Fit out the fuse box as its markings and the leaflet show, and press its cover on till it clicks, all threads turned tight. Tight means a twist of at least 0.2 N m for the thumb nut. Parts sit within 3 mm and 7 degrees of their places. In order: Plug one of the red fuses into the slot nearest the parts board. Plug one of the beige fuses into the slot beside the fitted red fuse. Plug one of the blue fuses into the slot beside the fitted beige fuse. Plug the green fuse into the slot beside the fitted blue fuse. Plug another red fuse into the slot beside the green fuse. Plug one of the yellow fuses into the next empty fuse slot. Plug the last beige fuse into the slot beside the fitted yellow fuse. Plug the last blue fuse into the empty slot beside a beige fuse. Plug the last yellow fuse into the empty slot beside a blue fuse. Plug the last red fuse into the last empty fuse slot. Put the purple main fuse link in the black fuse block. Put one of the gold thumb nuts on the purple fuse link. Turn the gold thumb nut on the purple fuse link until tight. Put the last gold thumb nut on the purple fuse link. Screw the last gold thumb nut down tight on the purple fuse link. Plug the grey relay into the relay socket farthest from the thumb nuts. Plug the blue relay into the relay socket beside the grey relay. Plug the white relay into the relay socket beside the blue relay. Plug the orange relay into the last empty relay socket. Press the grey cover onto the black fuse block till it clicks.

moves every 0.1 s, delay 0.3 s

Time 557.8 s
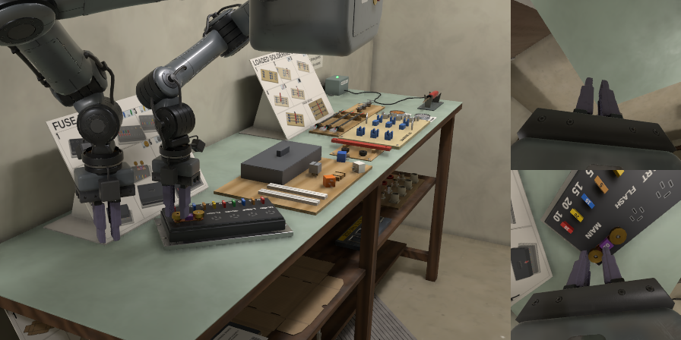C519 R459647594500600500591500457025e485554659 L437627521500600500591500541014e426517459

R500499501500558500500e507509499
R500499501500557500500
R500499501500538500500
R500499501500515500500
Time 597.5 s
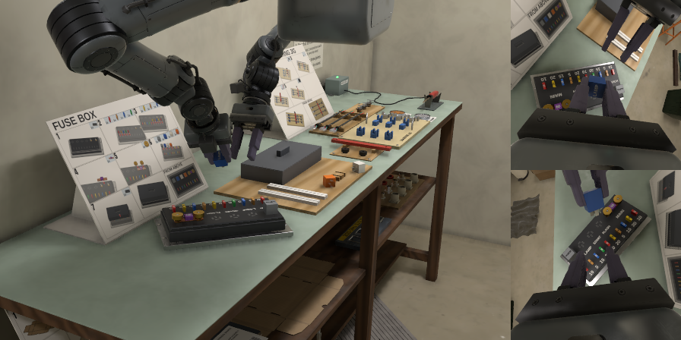C519 R496624629478579442409506542036e542538729 L483618608520578559598480492027e439534502

R542514543508507492500 L510513500483471489500
R543514542508507492500 L512513499483470490500
R542513542508507493500 L511512499484470491500
R542513542509508493500 L510513499485469493500
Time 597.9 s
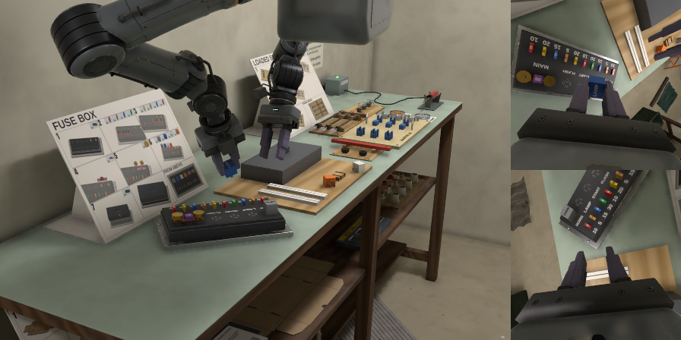C519 R515630648483587454415511552036e560529732 L488624607515588545586466538027e436538514

R542513542509508494500 L510513499485468494500
R542513543509508494500 L511512500486468495500
R542513543509508494500 L511512499486468497500e511514541
R542514542509508494500 L511512499486467498500e510507546
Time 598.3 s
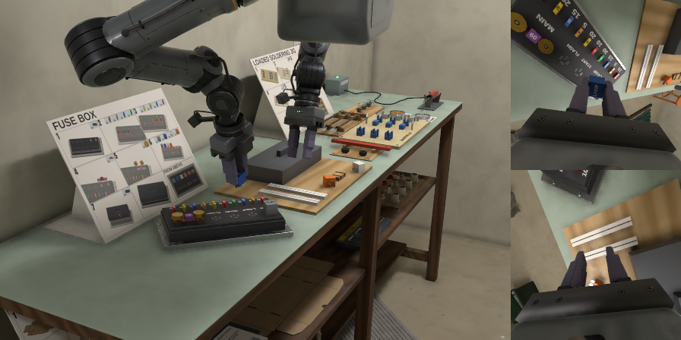C519 R536636669488594469424512565036e578516732 L493630607509596527548472583027e437547533

R542513542509509495500 L511512499487468499500e508496551
R542512542510509495500 L509512499488469501500e507487553
R541512542510508495500e511492496 L508512499490474502500e507486545
R539514540509508496500 L505513499493482501500e508491532
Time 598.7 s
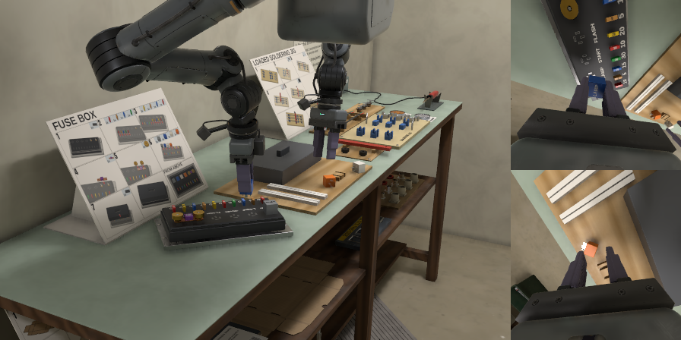C519 R552641686493598481433509574036e584510730 L498635607504599512508487599027e441551547

R532514533507507497500 L503513499496489501500e505497517
R524512522505504498500 L501511499e503501506
R513510512503502499500 L500508499
R505507505 L500504500
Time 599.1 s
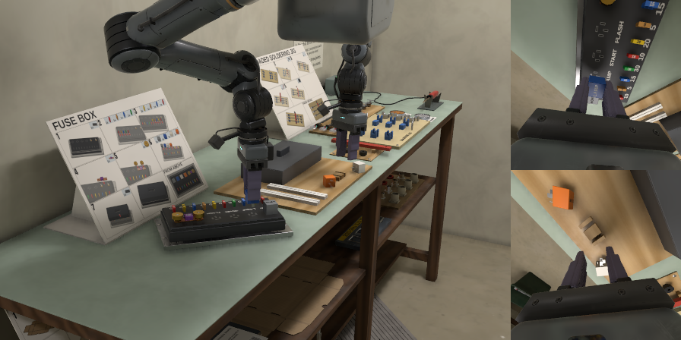C519 R571648705499600497444502583036e589507728 L501641607500600500473500596027e444546567

R500503501 L500502500
hold
L500500500
hold
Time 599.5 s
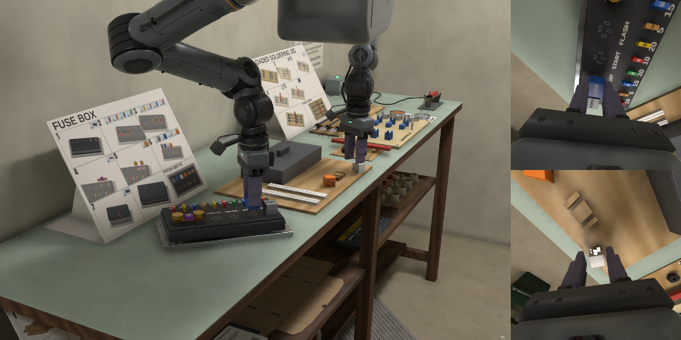C519 R574651709499600499446500584036e587508729 L501643606500600500472500596027e445547567

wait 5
R500506500501500500500 L500501499500499499500
R501512500501500499500 L500502499
R501515499 L499502499
R501515500 L500502500
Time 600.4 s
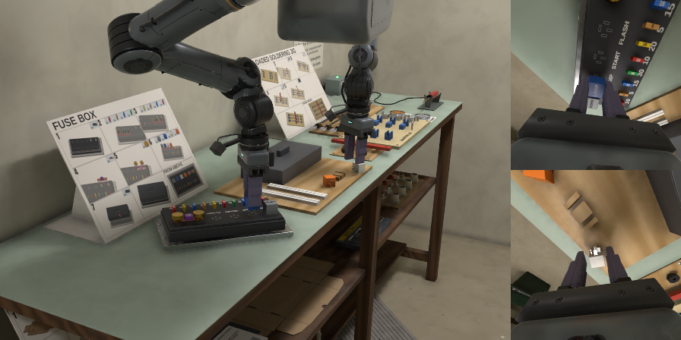C519 R574651708500600499446500584036e587508729 L501643607500600500473500596027e445547567

R500511500 L500504500
R500506500 L500506499
L500507499
L500507499
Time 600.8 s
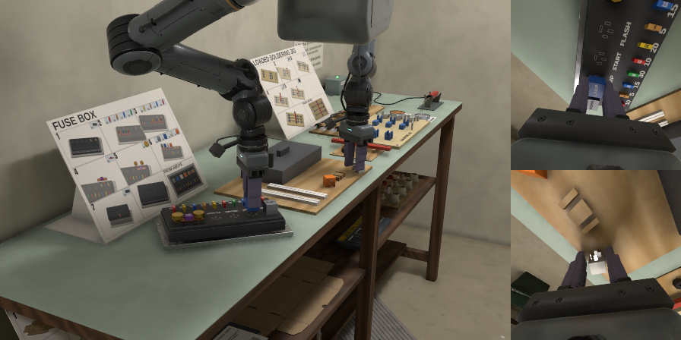C519 R575657708500600500446500584036e583514730 L501644606501600500472500596027e445548566

L500507499
L500508499
L500509499
L500509499
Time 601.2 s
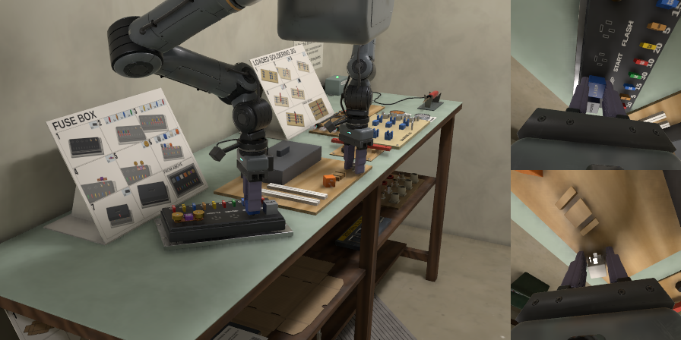C519 R575658708500600500446500584036e582516731 L501646606501600500472500596027e445549566

hold
hold
L500503499
L500500500
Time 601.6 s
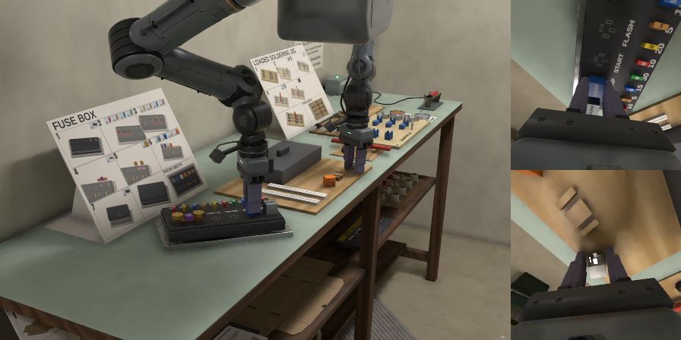C519 R574658708500600500446500584036e582516731 L501648606501600500472500596027e445549566

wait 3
R500500500500500500487 L500500500500500500510
L500500500500500500509
hold
hold
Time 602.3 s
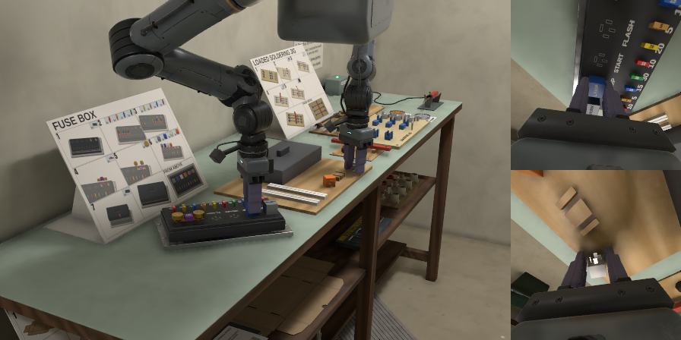C519 R575658708500600500446500584036e582516730 L501648606500600500472500596027e445549566

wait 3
R500501500500500500495
R500498500 L500497500
R500494499 L500493500
R495489495499504501500 L498487501502504499500
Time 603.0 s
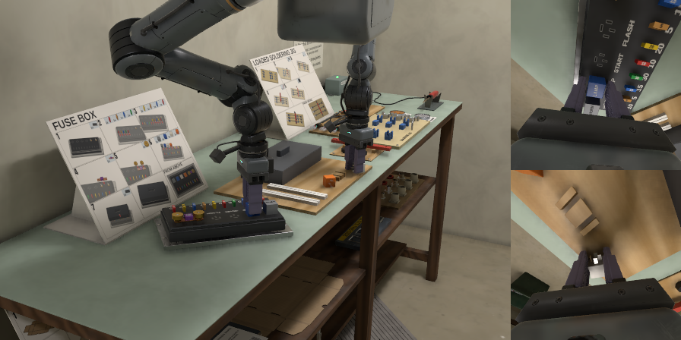C519 R575658708500600500446500584027e582516731 L501648606500600500472500596036e446549566

R487485489497511501500 L497479501504511498500
R475485479494519501500 L494476501507519499500
R464487469491528501500 L491479503510527499500
R458489462489533501500 L490486503511532499500e481477477
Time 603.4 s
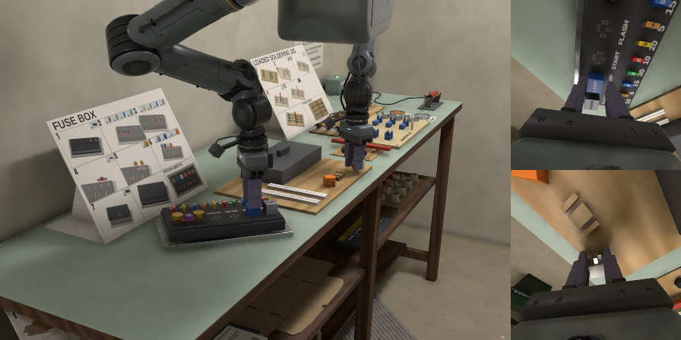C519 R573655707500600499450501586027e583513730 L500643607501600502476499597036e444547565

R455490459487535500500 L489492503513533500500e483479473
R455490459486536498500 L490497504514533502500
R455490460486536496500 L490499503514533504500
R456489460486536494500 L490499503515533505500e492495463
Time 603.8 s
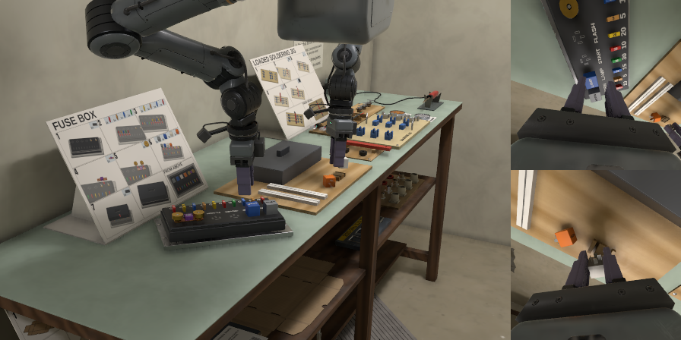C519 R555649690494599484497516599027e582513731 L496635608507598518524481595036e435536555

R455489459485536493500 L489499504516533506500e496506451
R455490459485535492500 L489499503516532507500e501511450
R455490459484534490500 L490499503517531509500e504510453
R455489460483534489500 L490499503518530511500e506509456
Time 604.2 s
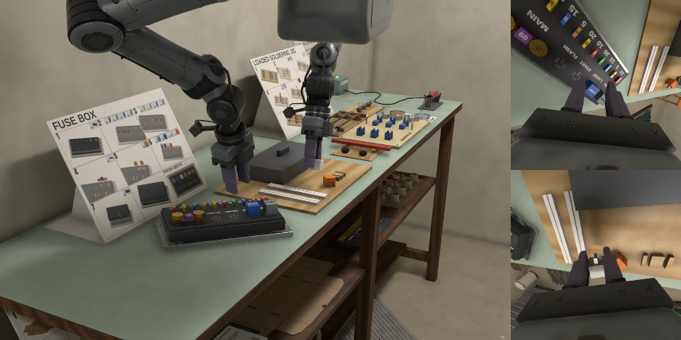C519 R538644675489595470544532584027e577518732 L492634609512594532563468571036e432533545

R455488460483533488500 L489499502518530512500e508509460
R455488460482532486500 L490499503518529513500e510510463
R455489460482531485500 L490500503519528514500e510507470
R456489460482530484500e473524492 L490501504518526515500e510507475
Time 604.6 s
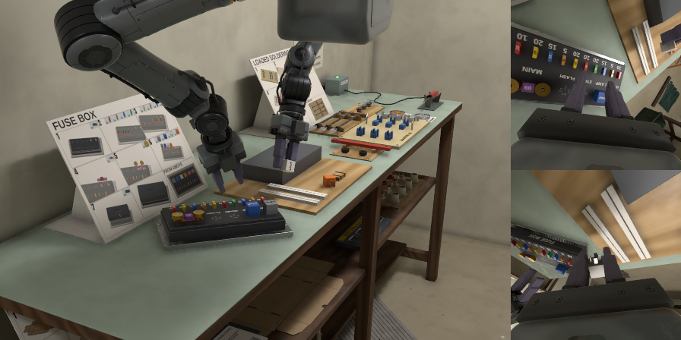C519 R518640656484587454583537541027e565527732 L488634611517586548591467526036e433537525

R457489461482529483500 L492501504517523514500e508507483
R463490467484524484500 L495500505513517511500e504504492
R471492475487518488500 L497499506508510508500e501501500
R482495485492511492500 L500499506504505504500
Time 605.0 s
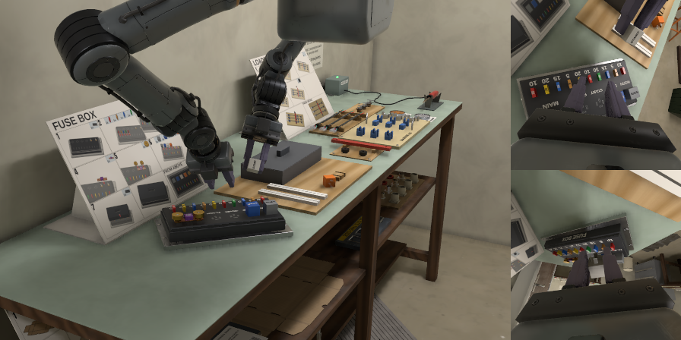C519 R498635638479578440598519491027e552537730 L483634612522575562597488480036e438541512

R493498494496505497500
R498499499
R500500500
hold
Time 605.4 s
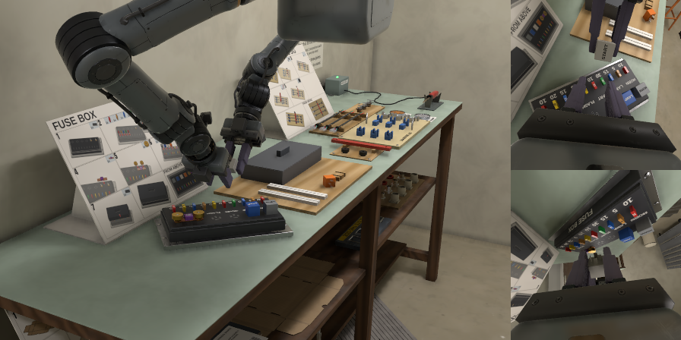C519 R487632629476571433594500466027e544544726 L482633614524571566594500466036e438541511

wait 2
L503496508501500500500
L506493516
L509490522
L509489523500499501500
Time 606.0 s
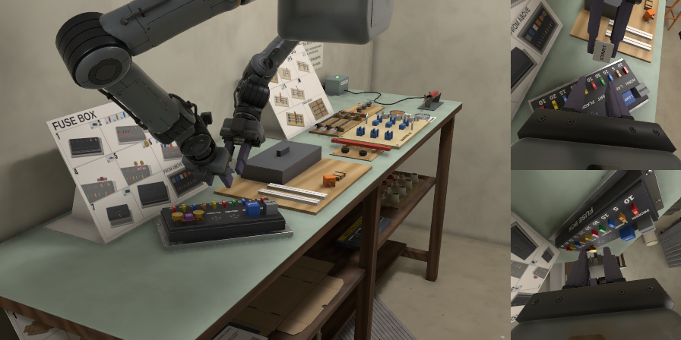C519 R487632629476571433594500466027e544544726 L482633614524571566594500466036e438542511

L508490520
L506493515
L503496508
L501499503500500500464
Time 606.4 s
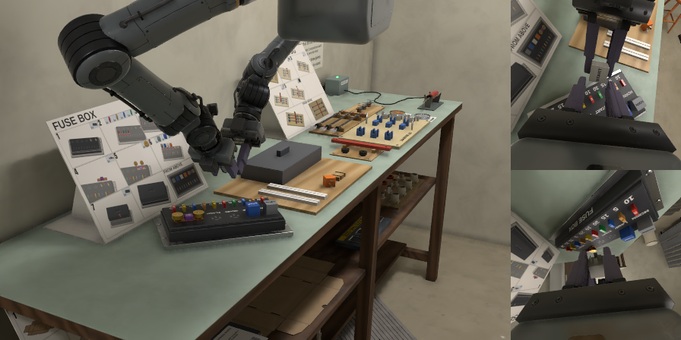C519 R487632629476571434594500466027e544544726 L486629624523570567594501467036e437543519

hold
hold
hold
hold
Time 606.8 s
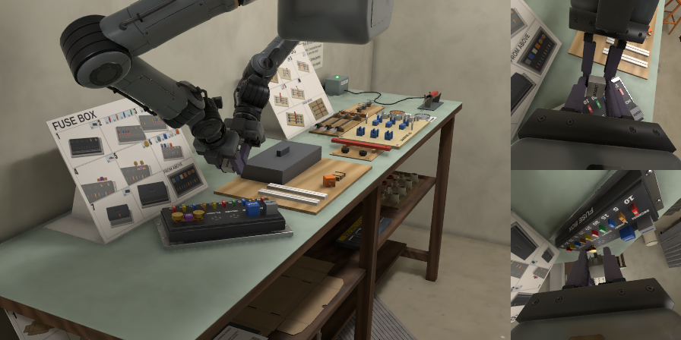C519 R487632629476571433594500466027e544544726 L487628627523570567594501467036e437544521

hold
R500500500500500499510
R500500500500500499509
hold
hold
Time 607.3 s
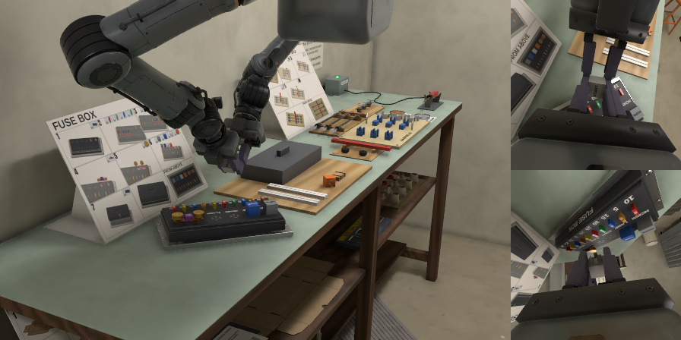C519 R487632629476571434594500466027e544544726 L487628627523570567594501467027e437544521

hold
hold
R500499501 L500499500
R502498503 L499497497500500499500
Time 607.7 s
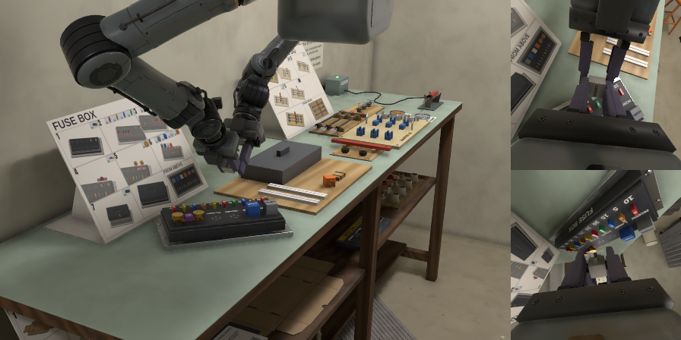C519 R487632629476571434594500466036e544544726 L487628627523570567594501467027e437544521

R506497507502499501500 L498495494499498498500
R514498513505498501500 L498495490495493495500
R523500519508496501500 L499497487489486490500
R531505523511494501500 L500502486483478485500
R536510524513493501500 L501507487479471483500e498501510
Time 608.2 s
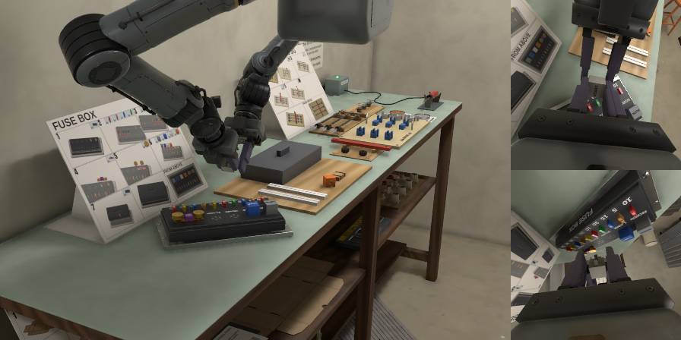C519 R488631630476571434594500466036e545543727 L487627626523571567595499468027e437543520

R539512525514493500500 L504510487478466482500e499505516
R540511526514492500500 L504511486477463483500
R539511526514491500500 L503510486478461485500
R538511526514491499500 L503510487479460488500
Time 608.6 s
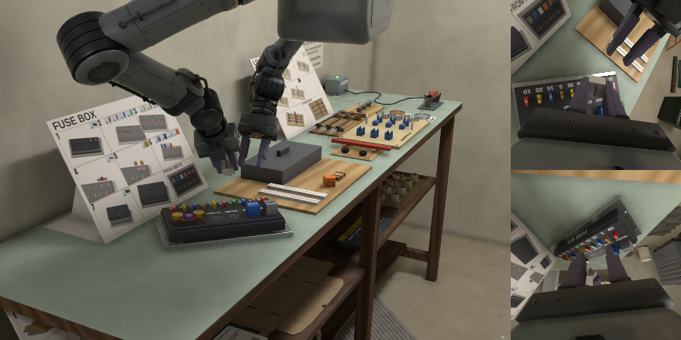C519 R503634641480582446597507476036e555536731 L487628619519582554596472509027e436543522

R539511525514491499500 L503510486479459490500
R539511526514491499500 L503510486480458492500
R539511526514491498500 L503510486481458494500e508512532
R538510525513491497500 L503510486482458497500e508509535
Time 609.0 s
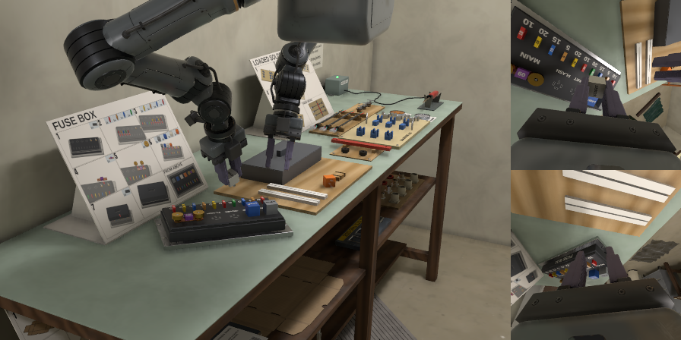C519 R520639653487592463599511491036e564530732 L489632613511593535564467569027e438548530

R538510526513491497500 L503509487483459499500e503497542
R539511526513491497500 L504510488486463500500e498485546
R537511524512491497500 L501511491490474502500e499486537
R532511521511492497500 L500512494493484502500e502496520
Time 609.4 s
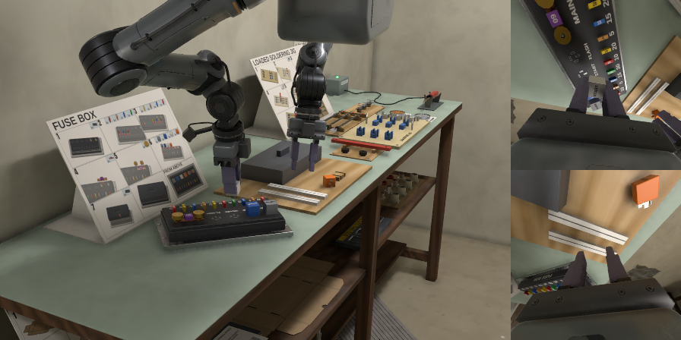C519 R535643663493597479599509505036e569527732 L489636607505599516514484598027e440552540

R522511515508494498500 L501511497
R513511509504497499500 L501509499499498500500
R506507503502499499500 L499505500
R501503501
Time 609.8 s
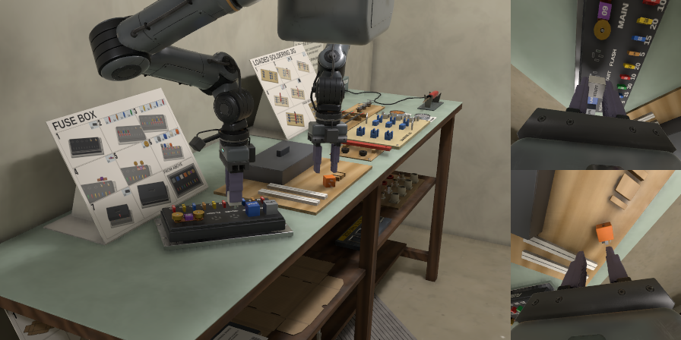C519 R551648674499600496598502520036e574525731 L490641604500600501473499596027e440548555

L500501500
hold
hold
hold
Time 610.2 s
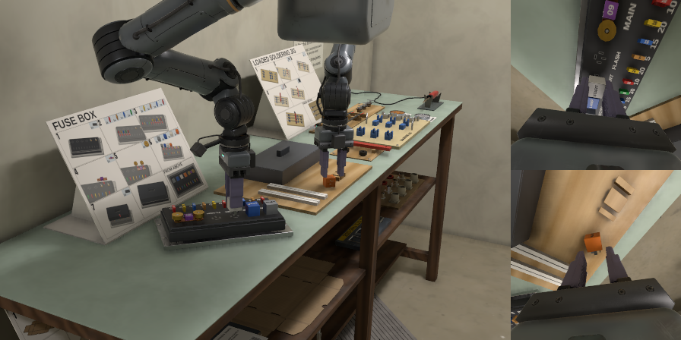C519 R555651676500600500597500523036e574527731 L490643603500600500472500596027e441549555

R500506500 L500500500
R499512500499499501500 L500501500
R499515499 L499502499
R500515500 L500503500
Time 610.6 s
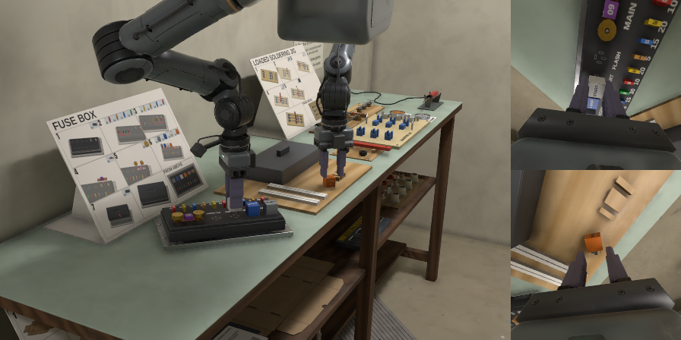C519 R554652676500600500597500522036e574528731 L491643603500600500472500596027e441549555

R500511500 L500504499
R500506500 L500506499
L500507499
L500507499
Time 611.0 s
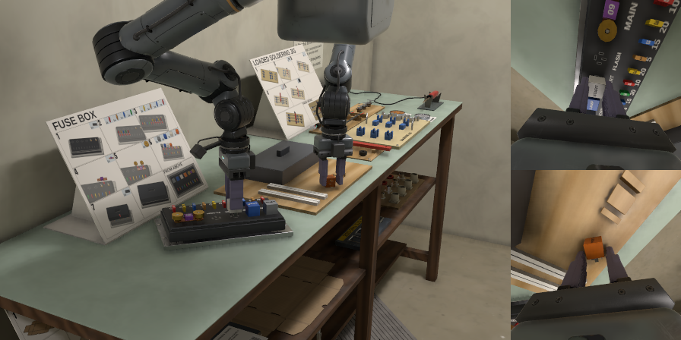C519 R554658676499600499597501523036e572532730 L491645603500600500472500596027e442550554

L500507499
L500508499
L500509499
L500508499500500500500
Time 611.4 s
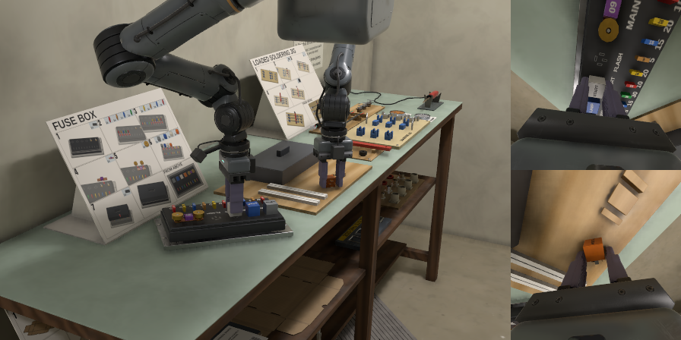C519 R554658676499600500597501523036e571532730 L491646603500600500472500596027e442551554

L500506499
hold
L500503500
L500500500
L499499500
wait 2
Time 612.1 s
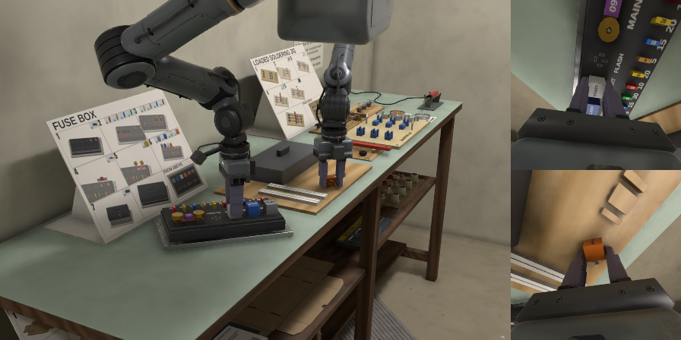C519 R554658676499600500597501523036e571532730 L491648603500600500472500596027e442551554

R500500500500500500487 L499499500500500500510
L499499500500500500509
hold
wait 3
R500498499 L501498500
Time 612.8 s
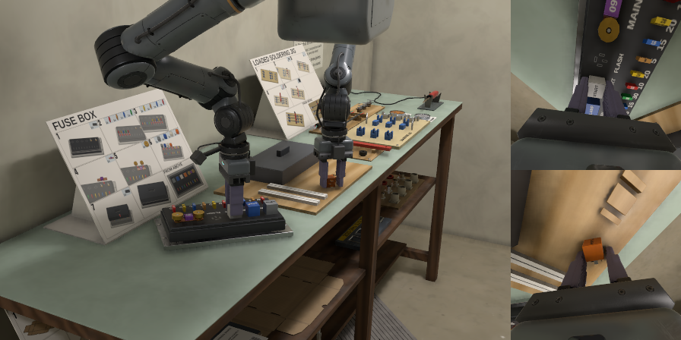C519 R554658676500600500597501523030e571532730 L490648603500600500472500596036e442551554

R499494499500500500495 L501493500500501500500
R495489496499495500500 L499486500502506499500
R487484490497487501500 L497478499505514498500
R475483479494477504500e492496503 L494475497508523499500
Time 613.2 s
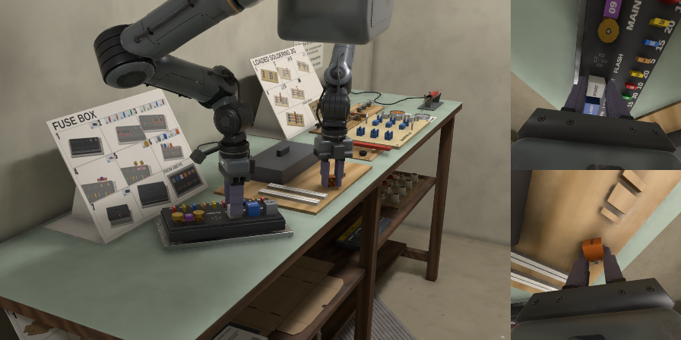C519 R554658676500600500597501523027e571532730 L490647603500600500472500596036e442551554

R465486470491466507500 L491478496512532499500
R458488465490459509500 L490486495514537500500
R457488462490457511500 L490494495515539502500e488481456
R458488463491458513500 L492498496516538503500e493484456
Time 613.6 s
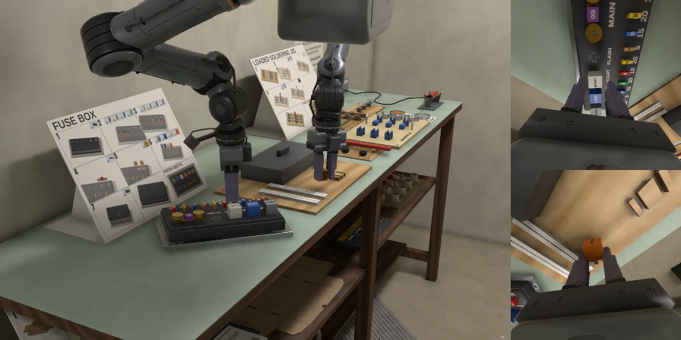C519 R547651669497600492588507548027e571530731 L489637603503600509498491600036e438545549

R458488464492459515500 L491498496517538505500e497486455
R456488463493459517500 L490499495518538507500e500487457
R455487462493459520500 L490499495519537509500
R456487462494460522500 L490499495521537512500
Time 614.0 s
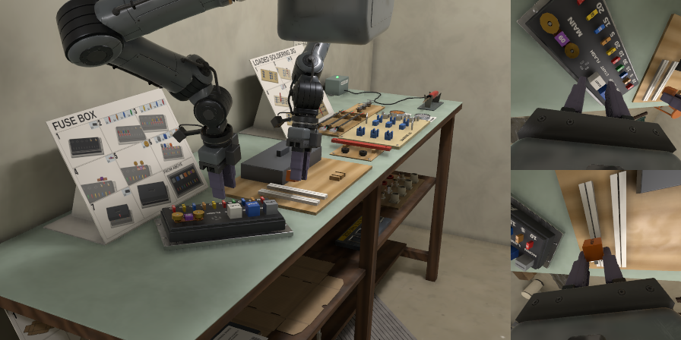C519 R528646653490596474539528588027e561534731 L485634601510596528553471580036e433537531

R456487462495461524500e465510493 L491499495522536514500e511498459
R455486461495461526500 L490499495522535515500e519508454
R455486462496462528500 L490500495522534517500e524514454
R457487464496465529500 L492501496521530517500e523513463
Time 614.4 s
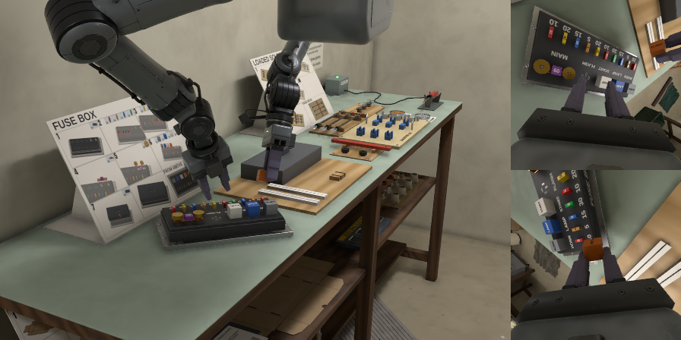C519 R506640634482587454462537585027e543541728 L480634598518585549593469521036e435532509

R461488467497469527500 L494500500517523514500e515509479
R468490474498475524500 L496500503512515511500
R479493483499484516500 L499499504506507506500
R490496491500492508500 L502499502502503502500
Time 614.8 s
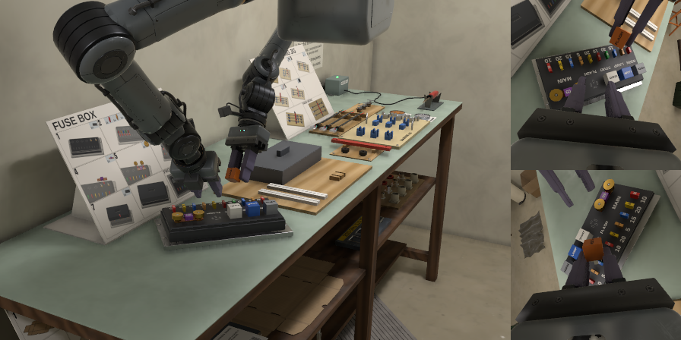C519 R490635619478576440417518553027e532544724 L477634597523574563597490476036e443536496

L501499502
R499500500500500501500
hold
hold
